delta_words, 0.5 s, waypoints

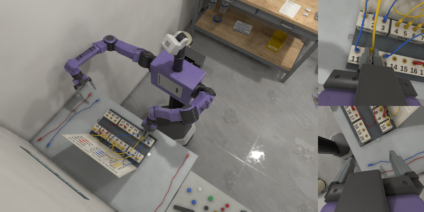R -478 1387 790, 33 85 -41, -78 0 -63, 93. L -84 1531 515, -36 73 -58, -85 0 52, 11. Base. Camera 2477, 1 90 44, 100 -1 0

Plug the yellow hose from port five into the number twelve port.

R away 1 L down 3 near 1 tipaway 0 close 11 B500500500
